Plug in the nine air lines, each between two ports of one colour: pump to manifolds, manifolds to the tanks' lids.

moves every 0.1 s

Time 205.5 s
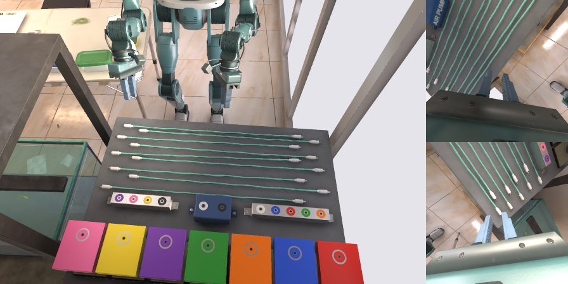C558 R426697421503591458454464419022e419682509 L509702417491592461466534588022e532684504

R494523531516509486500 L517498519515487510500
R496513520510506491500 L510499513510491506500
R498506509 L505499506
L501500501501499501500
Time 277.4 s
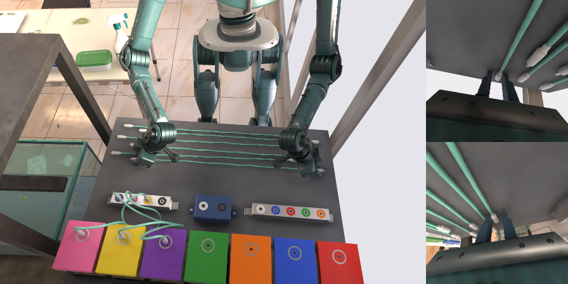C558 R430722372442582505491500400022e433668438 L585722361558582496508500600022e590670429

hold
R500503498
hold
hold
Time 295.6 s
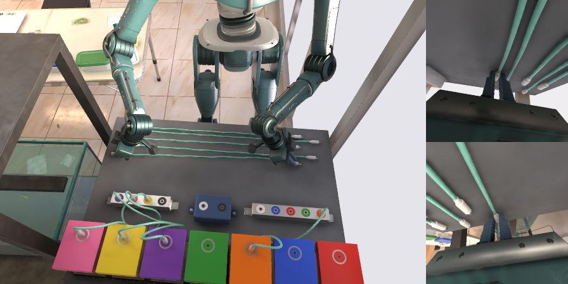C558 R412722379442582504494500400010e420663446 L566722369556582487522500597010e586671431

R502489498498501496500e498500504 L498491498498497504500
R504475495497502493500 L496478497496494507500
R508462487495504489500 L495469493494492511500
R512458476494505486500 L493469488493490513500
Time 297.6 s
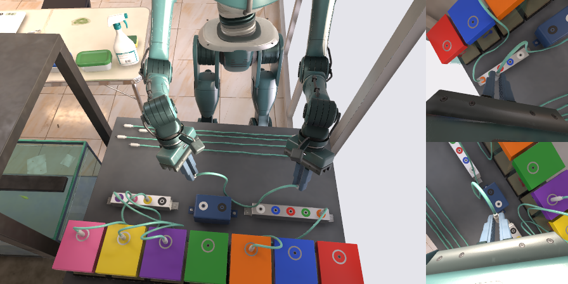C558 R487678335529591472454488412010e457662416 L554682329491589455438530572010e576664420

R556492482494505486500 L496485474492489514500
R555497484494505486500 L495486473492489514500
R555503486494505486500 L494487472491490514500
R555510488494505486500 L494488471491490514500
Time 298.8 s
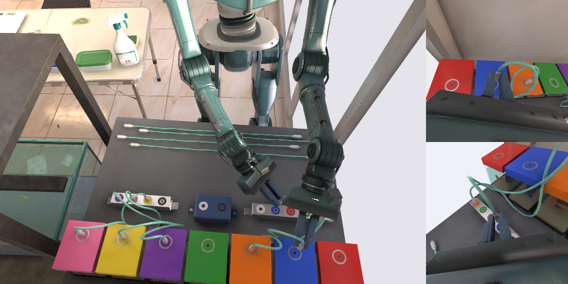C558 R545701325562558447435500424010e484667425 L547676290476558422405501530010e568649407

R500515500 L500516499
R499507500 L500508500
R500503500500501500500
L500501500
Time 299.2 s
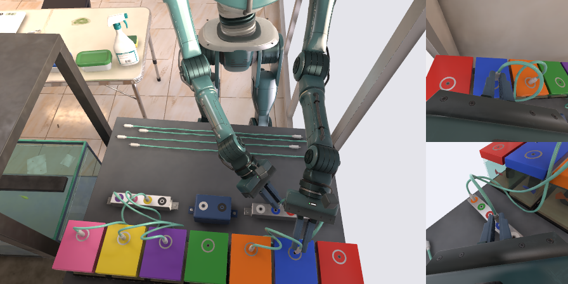C558 R545705325563557447435500424010e484666424 L546680289476557422405500530010e568649407

hold
hold
R499505500 L501504501
R498509500 L502508502
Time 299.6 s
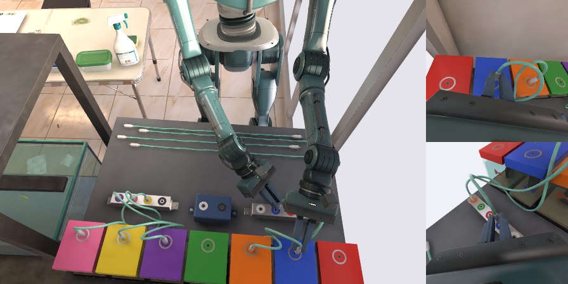C558 R545706325562557447435500424010e485667424 L546681290476557422405500530010e568649407

R499510500 L501510501
R500508499 L500508500
R500506500 L500507500
R499506500 L501506501
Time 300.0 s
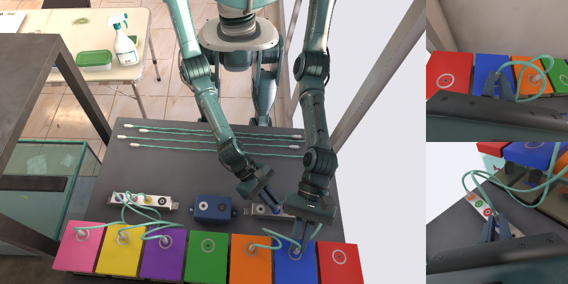C558 R545709325562557447435500424010e484666424 L547684290476557422405500530010e569650408

R499508501501500500500 L500508501501500500500
R499511501502500501500 L501513501502500500500
R498516502503500502500 L501517501504500500500
R497520503503499502500 L501522502505500500500
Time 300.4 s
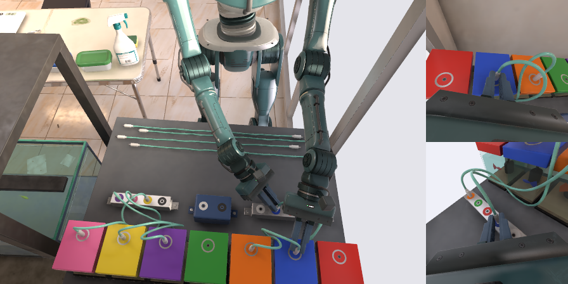C558 R545710325563557447435500424010e484665423 L547686290475557421405500530010e569649407

R496525504505499503500 L501528502506500499500
R495530504506499504500 L501534503507501499500
R495534505507499505500 L501538504509501498500
R494534506508499505500 L501538505510501498500
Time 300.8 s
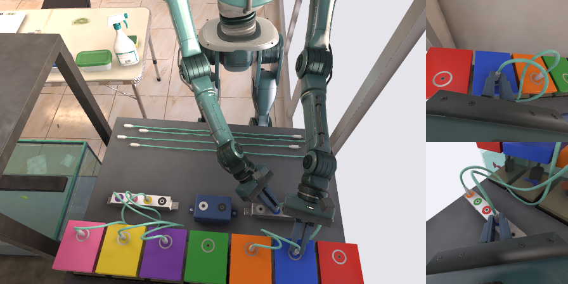C558 R545712325563556447436501424010e484664422 L547687290475556421405499530010e570647406

R494534506 L501539505
hold
hold
R494533506 L501537505
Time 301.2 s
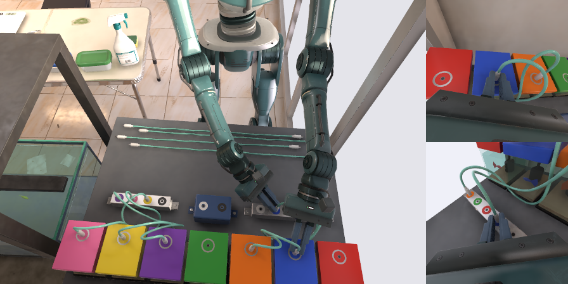C558 R545712325564556447436501423010e484664421 L547687290475557422405499530010e570646405

R496525504506500504500 L501528503507500498500
R498515503504500503500 L500517502505500499500
R499506501502501502500 L500506501502499499500
R501499500500501501500 L500498501500499500500
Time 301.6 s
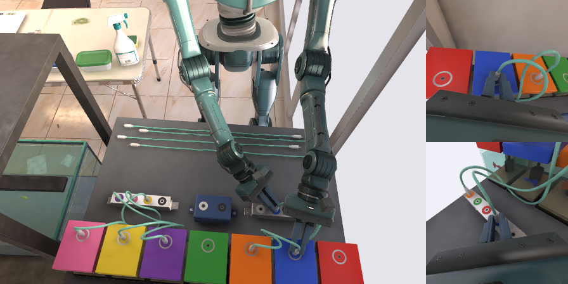C558 R545712325563556447435501424010e484666423 L547687290475557421405500530010e569650407

R501497499 L500496500
L500495500500500500500
hold
hold
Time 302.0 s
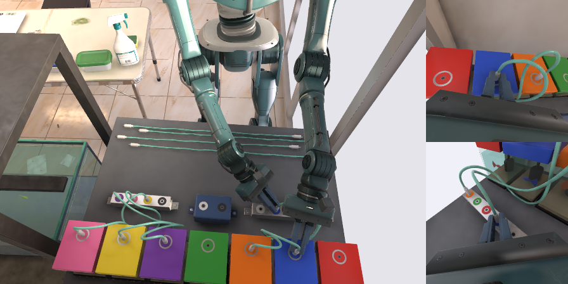C558 R545712325562557447435500424010e484666424 L547687290476557422404500529010e569650408

L500499501500500500500
hold
hold
hold
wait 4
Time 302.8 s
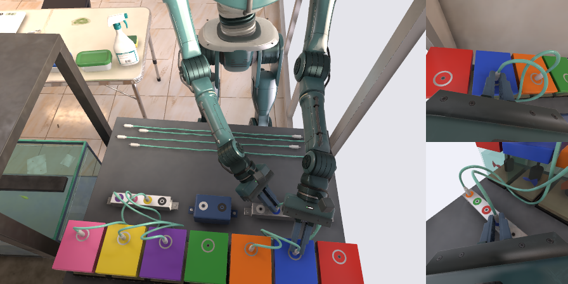C558 R545712325562558447435500424010e484666423 L547687290476557422404500529010e569650408

R501497500499500499512 L500499501500500500512
hold
hold
L500502500
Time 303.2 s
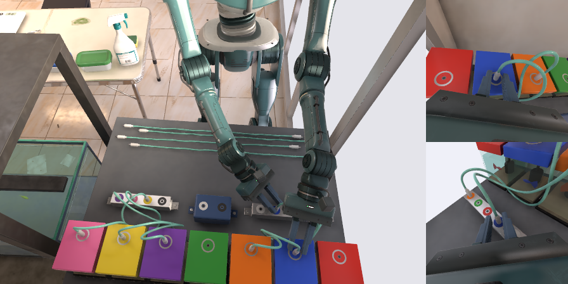C558 R545711325563557446435500424022e484666423 L547687290476557422404500529022e569650408

hold
R495494504 L502495507
R487484512500499501500 L506485518500501499500
R484470516502498504500 L508481529503504495500
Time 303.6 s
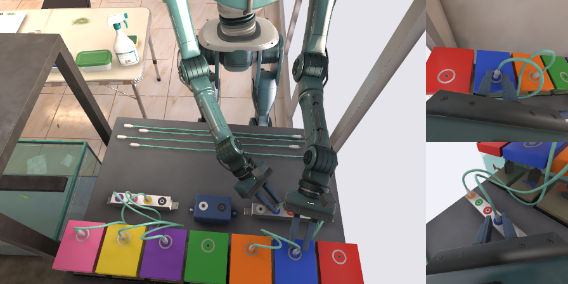C558 R543708327563557447435500424022e482668426 L548684293475557422405500530022e569654411

R486457515503498507500 L509482535506507490500
R486450512504497510500 L509486538508509487500
R483450512505496512500 L509489537509510486500
R471460515507495514500 L508492535509511486500
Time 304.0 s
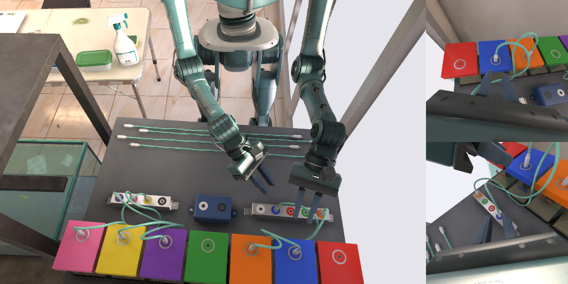C558 R536689332556567452439495421022e478670427 L551678308477568431410511541022e572662418

R458475519508494516500 L509495534510511486500
R448491521508494516500e474499495 L509498533510510486500
R444503522507495516500 L510500532510510485500
R444509522507495515500 L510504530510510485500
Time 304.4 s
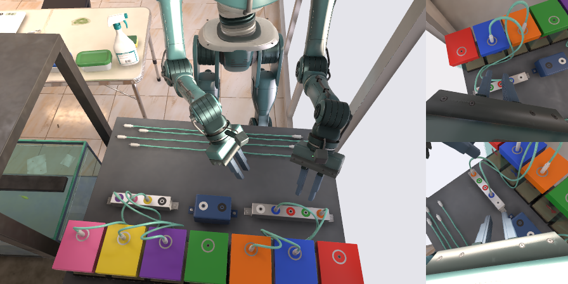C558 R516683340543583463446490416022e468669424 L555676322483581444420522556022e576664420

R443511522507494515500 L512507529510511486500
R442511522507494516500 L512510529510511486500
R442511522507495516500 L512512528509510486500
R442510522507495515500 L512515526509510486500
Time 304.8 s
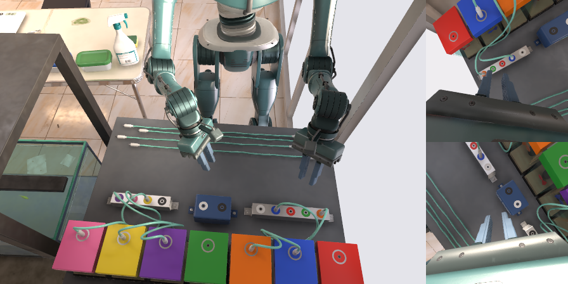C558 R492687349526593474455487412022e453669426 L560680334493590458435528571022e581666422

R442510522507495515500e468497509 L513518526509510486500
R442509521507495515500e469496510 L513520525510510486500
R443509521507495515500e469494511 L513522525510510486500
R443509521507495515500 L514521524509510486500
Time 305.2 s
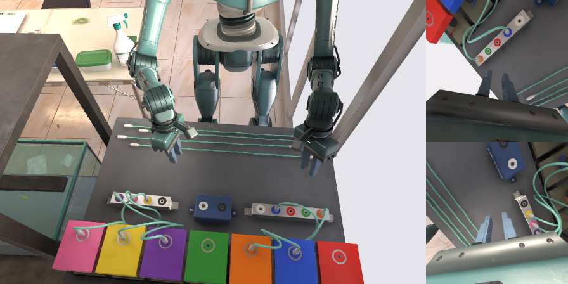C558 R467691358506598484465487407022e440668431 L565688345506595471452529583022e586668425

R444509521507495515500 L513521524509510487500
R453507518506496513500 L511517519508508489500
R465505514504497510500 L508513514505506492500
R479502507502499506500 L505508509503504495500
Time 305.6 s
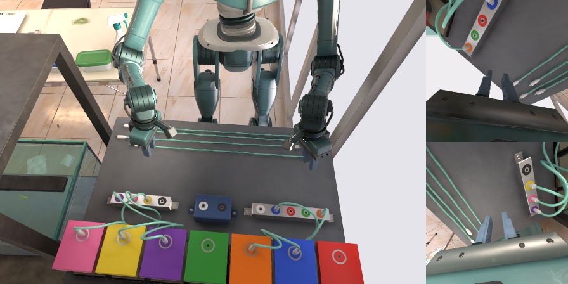C558 R447693365489599491473488405022e428664436 L570695354518596479467526591022e590669428

R490501504 L503504504502502497500
R496501501501500501500 L501501501
hold
hold
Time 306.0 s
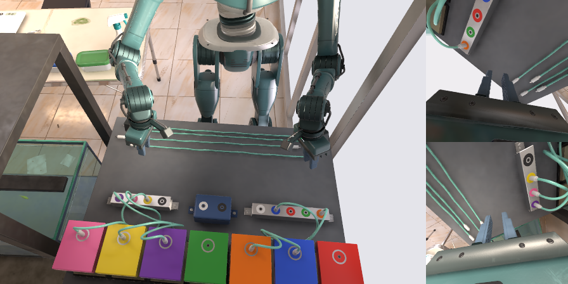C558 R444694366486599492473489404022e426663436 L570696355521596481470525592022e591669429

hold
Le495502502
Le488504504
Le484505506
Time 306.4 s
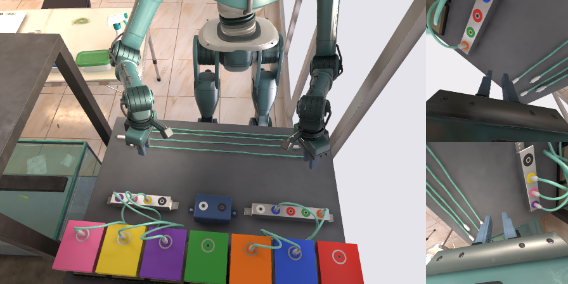C558 R444694366486599492473489404022e426663436 L570696355521596481470525592022e589670429

L500500500e485504505
Le492503503
hold
hold
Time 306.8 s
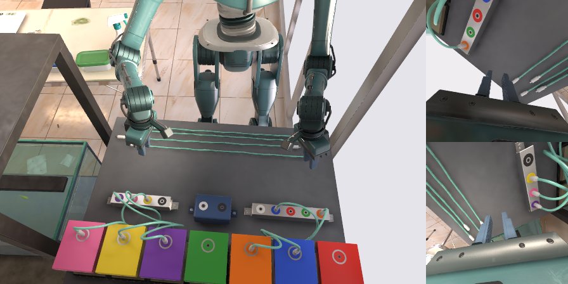C558 R444694366486599492473489404022e426664436 L570696355520596481470525592022e585671431

R499501501 L500501501
R497505506501499503500 L502505505502503497500
R494510511503498506500 L504509510504507493500
R491515517504496510500 L505514515505511490500
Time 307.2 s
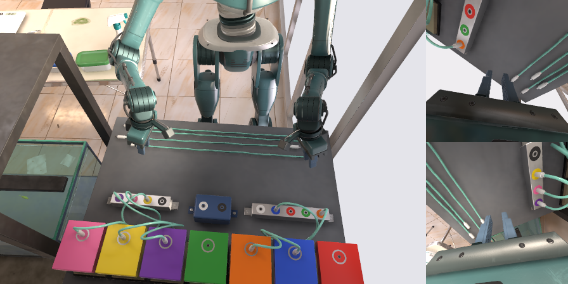C558 R443697369481598495476490404022e426664438 L571699358525595483477523595022e586672431

R489519521505496512500 L505516519506512488500
R488521523506496513500 L506517520507513487500
R488521523506496513500 L506517519507513487500
R488521523506496513500 L506518519507514487500
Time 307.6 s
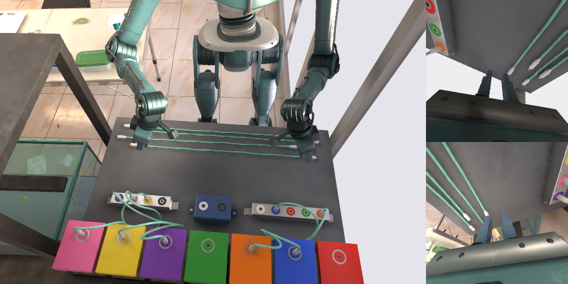C558 R437705378463593500484494402022e423664443 L573706366539591486500516599022e590673436

R488520523506496513500 L506517519507514487500
R488520521506496513500 L506518519507513488500
R490520519505496512500 L506518517507512488500
R494517513504497509500 L504516512506510491500
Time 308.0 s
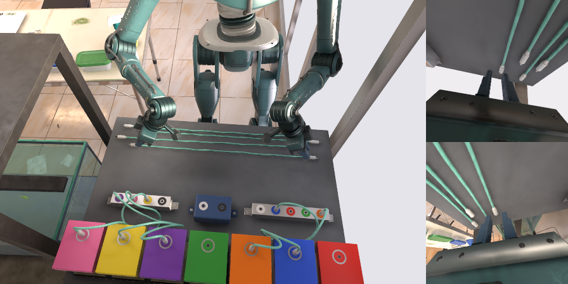C558 R433713387446584504490498401022e421664447 L576713373552584486520504598022e594674439

R496512508503498506500 L503513507504507493500
R498507503 L501508503
R499504501 L500504501501501499500
hold
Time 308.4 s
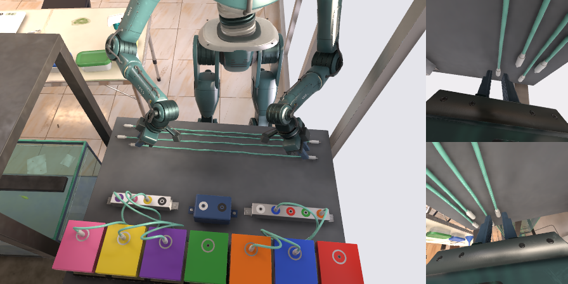C558 R432716388443582505491500400022e421665447 L576716375555582486525500597022e595674440

hold
hold
R494504500 L508504499500501500500
R488508500500501500500 L515508499500502500500
R488510499 L514510499
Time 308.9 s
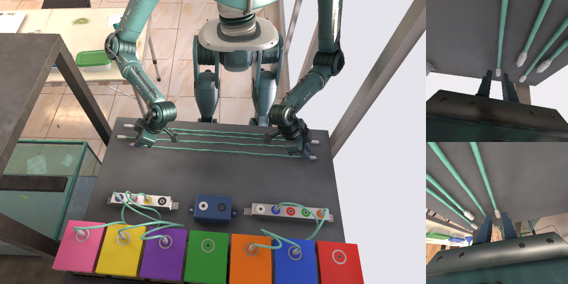C558 R429718388443582505491500400022e421664448 L579718374555582485526500597022e597674441

R492510497 L508510497
R496510497 L503510497
R499508498 L500509497
R500505500
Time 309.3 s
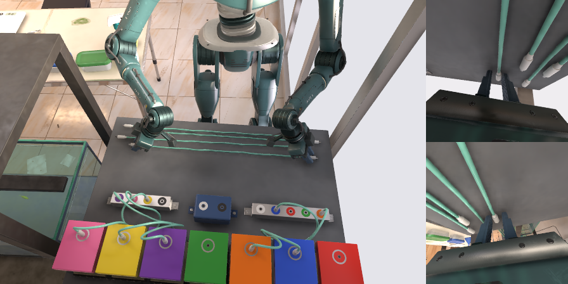C558 R427722387443582506490500400022e421664448 L581722373555582485526500596023e598674441

hold
hold
R500503500500500500478 L499502499500500500477
hold
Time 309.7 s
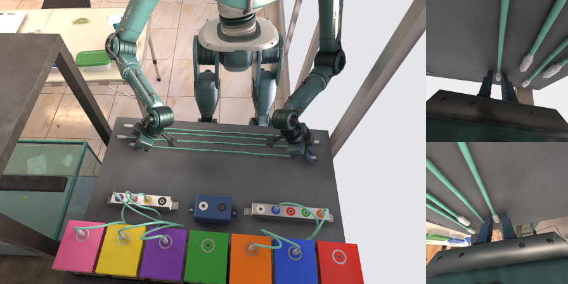C558 R427722388443582506490500400016e421664448 L581722374556582485526499597015e597674441

hold
hold
hold
L500502499
R501496498499501498500 L499496499498499502500
